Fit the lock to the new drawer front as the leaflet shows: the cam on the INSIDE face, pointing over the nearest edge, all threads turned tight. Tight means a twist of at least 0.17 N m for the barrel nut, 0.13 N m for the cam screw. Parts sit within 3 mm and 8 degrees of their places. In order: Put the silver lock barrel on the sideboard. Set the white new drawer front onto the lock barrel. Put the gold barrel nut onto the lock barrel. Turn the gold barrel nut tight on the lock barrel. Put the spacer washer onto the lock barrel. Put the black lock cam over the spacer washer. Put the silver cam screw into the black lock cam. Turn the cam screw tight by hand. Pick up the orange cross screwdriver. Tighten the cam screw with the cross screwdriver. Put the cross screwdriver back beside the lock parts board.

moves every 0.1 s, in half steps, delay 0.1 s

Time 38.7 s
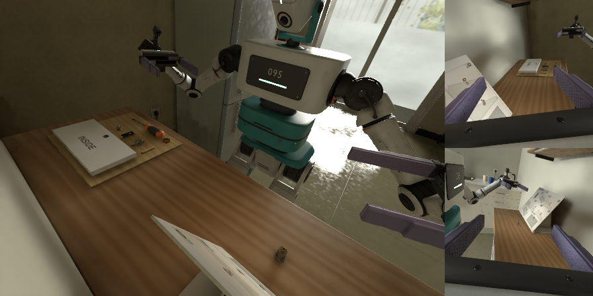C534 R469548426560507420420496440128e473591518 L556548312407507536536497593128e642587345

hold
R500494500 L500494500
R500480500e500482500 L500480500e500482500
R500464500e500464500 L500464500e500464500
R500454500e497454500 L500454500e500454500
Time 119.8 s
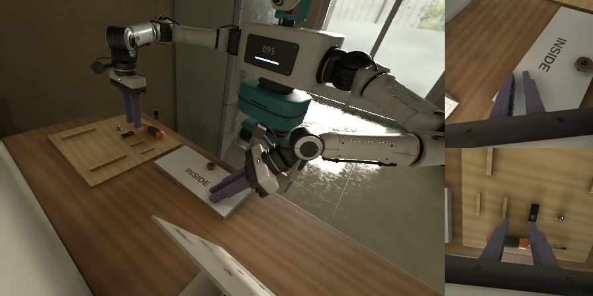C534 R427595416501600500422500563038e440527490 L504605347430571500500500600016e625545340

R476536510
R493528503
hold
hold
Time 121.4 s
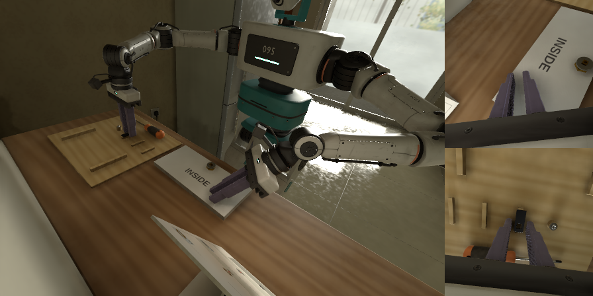C534 R424607418500600500423500564023e440532491 L504605347430571500500500600016e625545340

R498500499500500500495
hold
R500500500500500500495
hold
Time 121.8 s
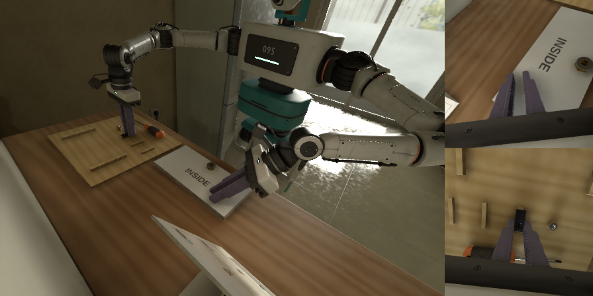C534 R424607418500600500423500564018e440532491 L504605347430571500500500600016e625545340

R498498499
R499484497
R502468497500498500500
R515448493500484500500e499470497 Le497506501
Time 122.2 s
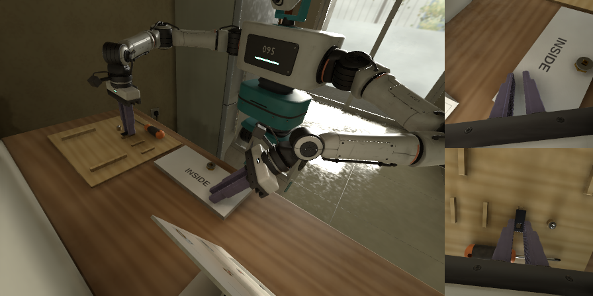C534 R424604418499600500423500564017e440531491 L504605347430571500500500600016e625545340

R530438484500464500500
R558454469498436499500
R581482456498410499500
R592498452497398501500
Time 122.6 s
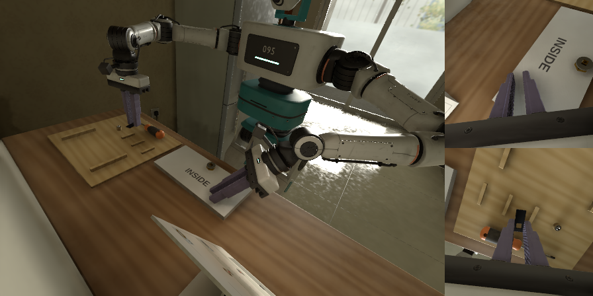C534 R436594412500600498402500522017e441526488 L504605347430571500500500600016e625545340

R592500452496396502500
R592500452494396501500
R592500452496396502500
R592500452496396502500
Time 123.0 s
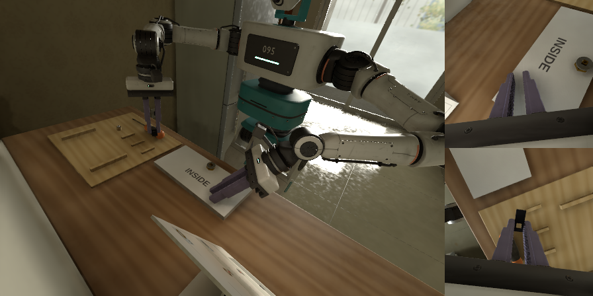C534 R456594401500600495416497446017e443527478 L504605347430571500500500600016e625545340

R592500452495396504500
R591502453494396505500e520498446
R591500453495398507500e524496444
R592498452495398507500e529496440
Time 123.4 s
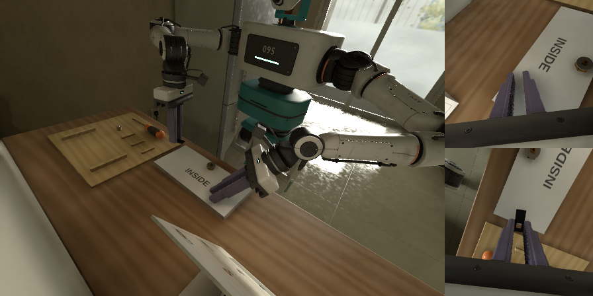C534 R474594392501600492469493405017e446527469 L504605347430571500500500600016e625545340

R592500452495396507500
R591502453494398508500
R585504454494404508500
R565520465495424507500
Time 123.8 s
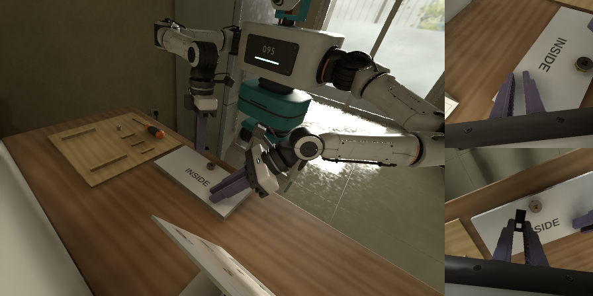C534 R494593382502599490544490411017e454526455 L504605347430571500500500600016e625545340

R542536478495450504500
R520538489496474502500
R508532496
R501520498
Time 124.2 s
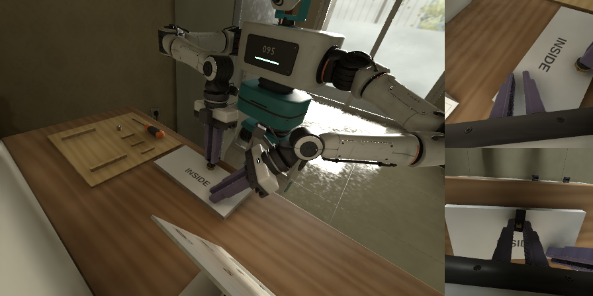C534 R502600378502599488571490431017e459529449 L504605347430571500500500600016e625545340

hold
hold
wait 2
R498502499
R496502499498500499500
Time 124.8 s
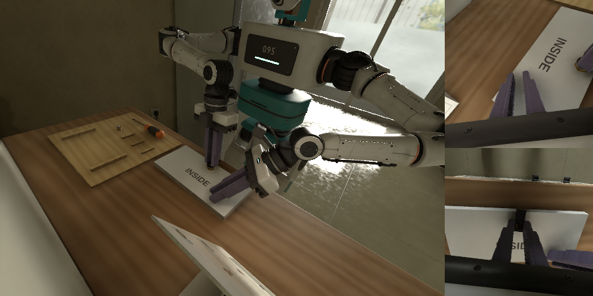C534 R502602378502599488571490430017e459531449 L504605347430571500500500600016e625545340

R496504499
R498504499
hold
R502502497
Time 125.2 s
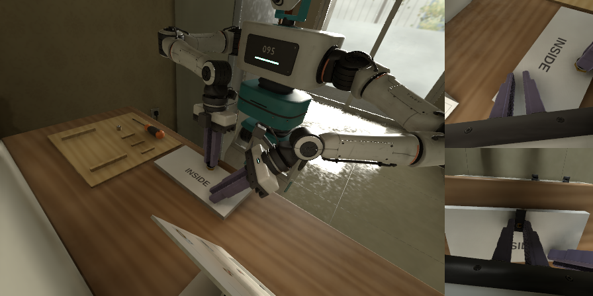C534 R502602378503599487571489430017e458531449 L504605347430571500500500600016e625545340

R501502496
R499502494
R499502494
R499502494
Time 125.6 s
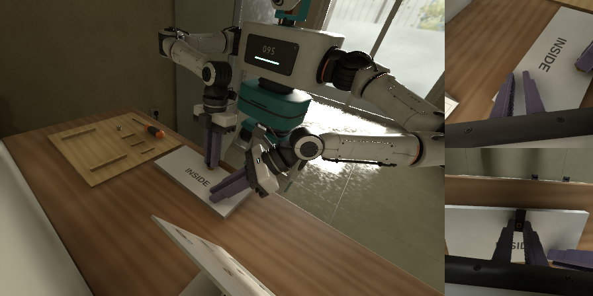C534 R502602378503599487571489430017e459531449 L504605347430571500500500600016e625545340

hold
R497502493
hold
R499504494
R498504496502500501500
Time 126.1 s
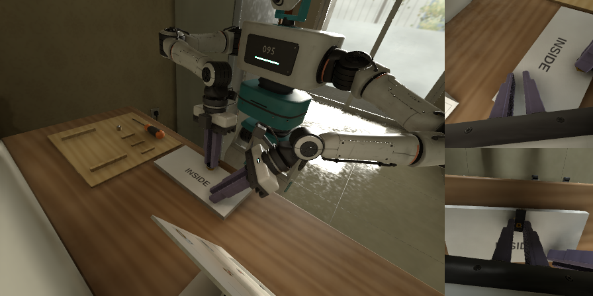C534 R502603377503599488571490430017e459531448 L504605347430571500500500600016e625545340

R498504499507500500500
R498504499512500501500
R498502499513500502500
R498502499512494501500
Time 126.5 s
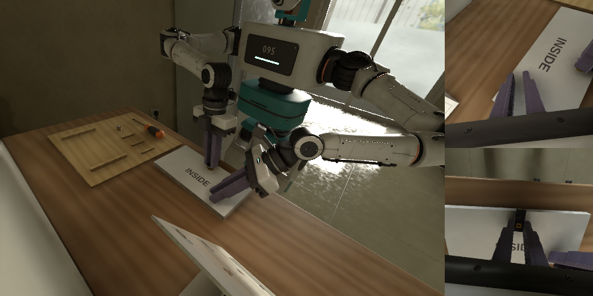C534 R502603377503600495571495430017e462531445 L504605347430571500500500600016e625545340

R498502499510488500500
R498502499507490500500
hold
hold
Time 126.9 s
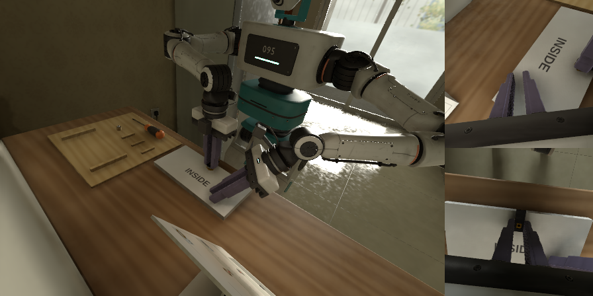C534 R502603378503600502575499434017e465531442 L504605347430571500500500600016e625545340

hold
R498502499500500500510
R498502499500500500508
hold
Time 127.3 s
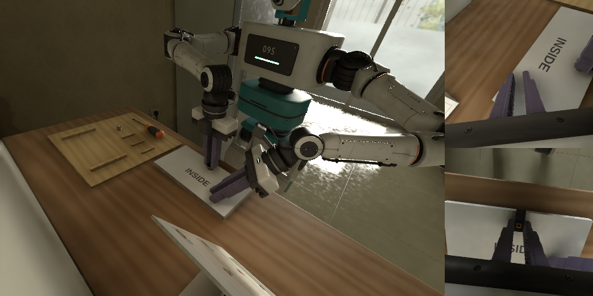C534 R502603378503600501575499434027e465531443 L504605347430571500500500600016e625545340

hold
R500500500
R500482500
R497460501500502500500
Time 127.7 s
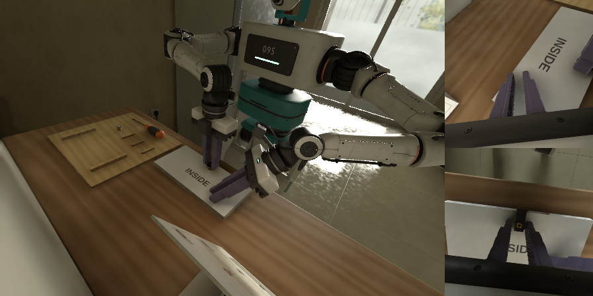C534 R502602378502600501575499434025e464530443 L504605347430571500500500600016e625545340

R471454514500510500500
R435466535500520500500
R407482547500528500500
R398494553502534501500
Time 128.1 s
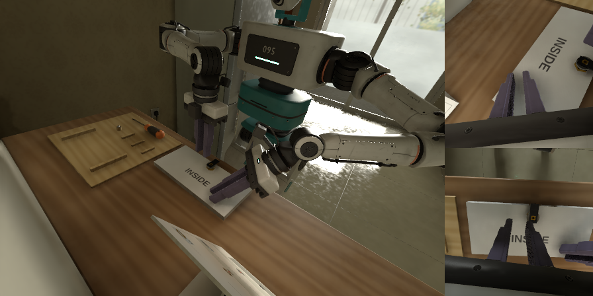C534 R492594383502600500568499427025e459527448 L504605347430571500500500600016e625545340

R395500557502534501500
R393502557502534501500
R393502557502534501500
R394502555502534501500
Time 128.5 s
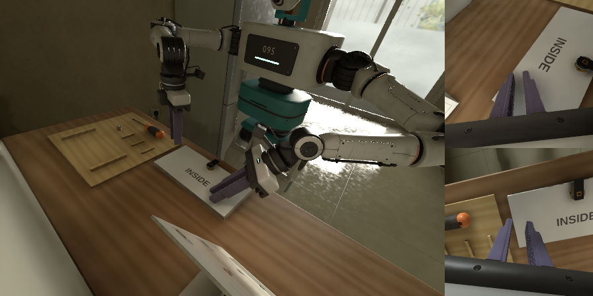C534 R466594396502600500544499410025e446526469 L504605347430571500500500600016e625545340

R394502555502534501500
R394500555502534501500
R394500555502534501500e485496560
R392500554501534503500e489492551
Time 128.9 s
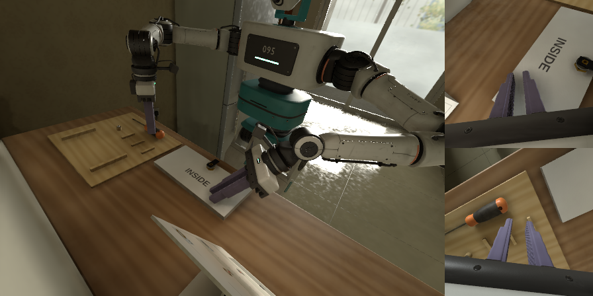C534 R443594409502600500519500402025e442527484 L504605347430571500500500600016e625545340

R394502555501534503500
R394502555501534503500
R399502552501532503500
R407504547502528501500
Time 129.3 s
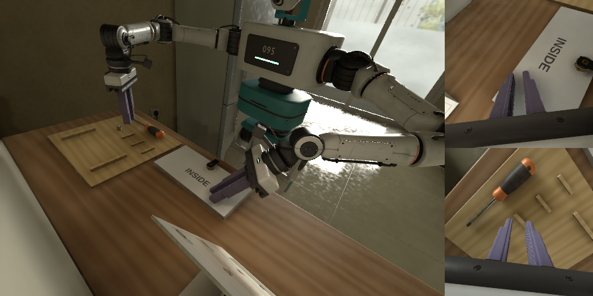C534 R420594421500600500494500400025e440526493 L504605347430571500500500600016e625545340

R433516534500520500500
R462528520499512502500
R485524507
R497510501502502501500
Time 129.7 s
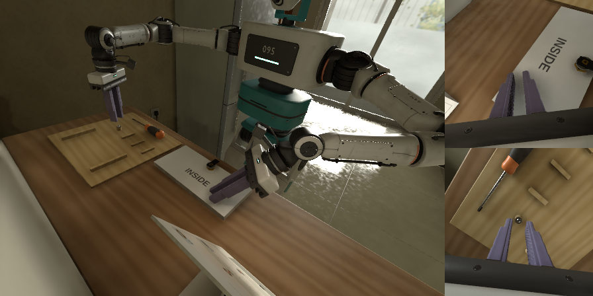C534 R410598426500600500484500401025e440528495 L504605347430571500500500600016e625545340

hold
hold
R499514497500506500495
R501526496500514500500
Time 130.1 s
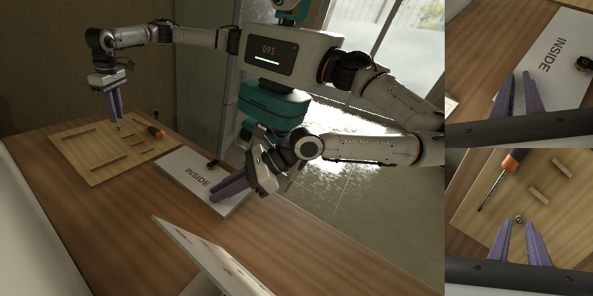C534 R410599426500600500483500402025e440528495 L504605347430571500500500600016e625545340

R502528497500512500500
R499522497499508502500
R498518499
R500516500500500500497
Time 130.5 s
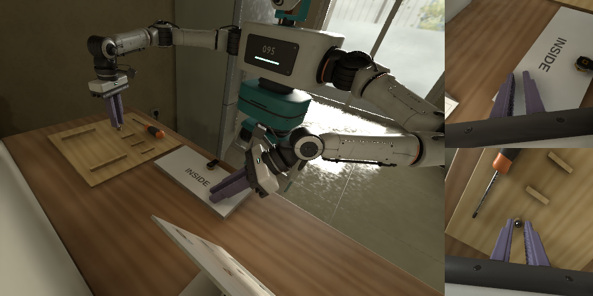C534 R410604426500600500475500403020e440531494 L504605347430571500500500600016e625545340

R500510500
hold
hold
R501500498500500500495
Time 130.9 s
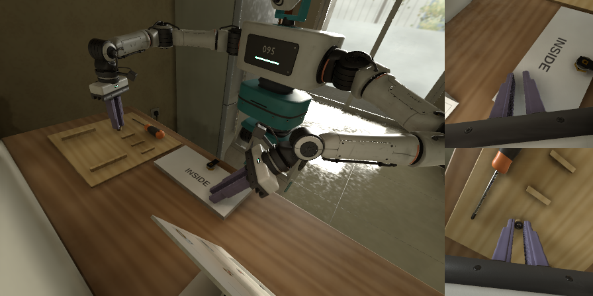C534 R410606426500600500475500403017e440531495 L504605347430571500500500600016e625545340

hold
R498502499500500500497
R498502499
R500502500500500500497
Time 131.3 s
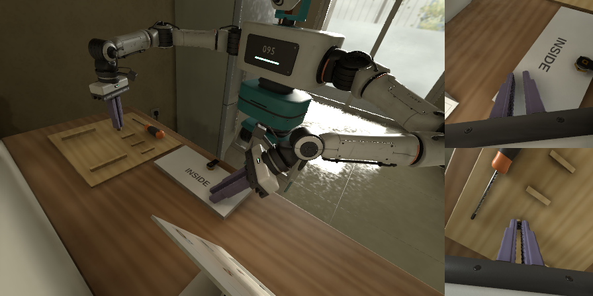C534 R410606426500600500475500403009e440531495 L504605347430571500500500600016e625545340

hold
R498498499
R498486499
R502468497
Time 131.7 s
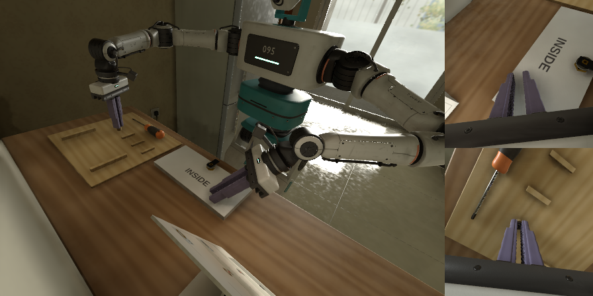C534 R410604426500600500475500403008e440531495 L504605347430571500500500600016e625545340

R516450491
R534444482501498498500
R565462462501494498500
R592486447501490498500
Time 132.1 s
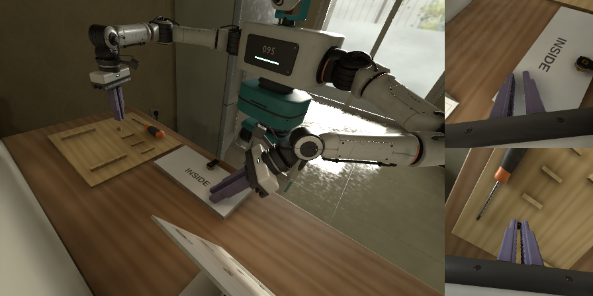C534 R418594422500600500477500403008e440527493 L504605347430571500500500600016e625545340

R607498443503490499500e505490465
R607500443501490498500
R606500442501490498500
R607500440501490498500
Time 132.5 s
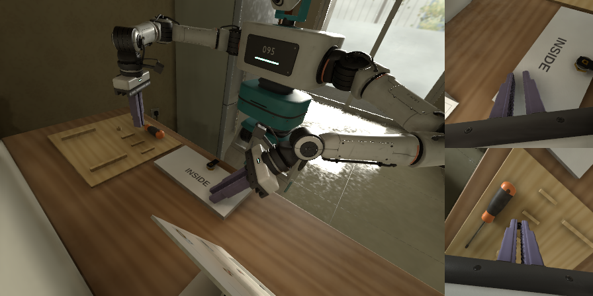C534 R439594411500600501484501401008e441526487 L504605347430571500500500600016e625545340

R609500441501490498500
R607500443499490497500
R606500442498490499500
R606500442498490499500
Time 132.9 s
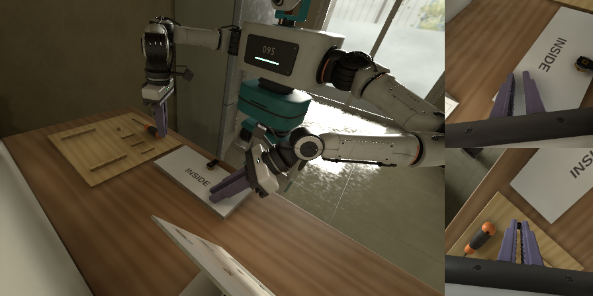C534 R462594398500600501491501400008e445526473 L504605347430571500500500600016e625545340

R607500440501490498500
R606500442501492498500
R606500442499492497500
R601502446498490499500
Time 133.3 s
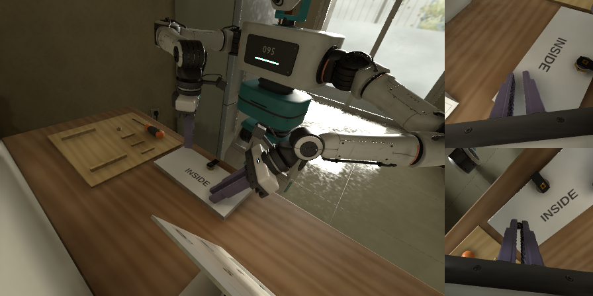C534 R486593386501600502498502400008e454526455 L504605347430571500500500600016e625545340

R580514455498492499500
R555526470498494499500
R526532484
R506528495
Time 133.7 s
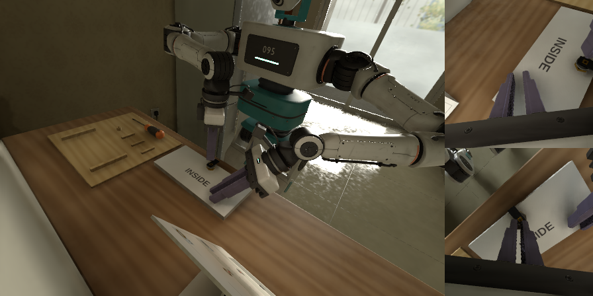C534 R502598377501600502504502400008e465528442 L504605347430571500500500600016e625545340

R498516499
hold
R500502500
hold
hold
